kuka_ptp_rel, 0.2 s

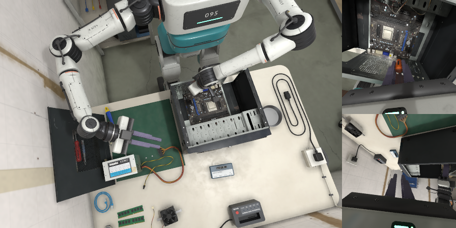R joints 80 77 -80 87 140 -61 -70, 531 -305 1019, 36 77 -53, -91 42 0, 16. L joints 112 -6 -123 100 -58 54 107, 302 -55 849, -18 -1 -98, 37 -93 -6, 20. Torso joints 346. Base. Camera 609 -260 1802, -22 5 -97, 25 97 -1

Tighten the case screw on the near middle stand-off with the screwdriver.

R: PTP_REL {A1 -0.02, A2 -0.13, A3 -0.02, A4 -0.16, A5 -0.01, A6 -0.03, A7 -0.02}
L: PTP_REL {A1 -1.03, A2 0.11, A3 0.72, A4 -1.23, A5 -0.52, A6 1.21, A7 -4.59}
L: GRIP(0.0)
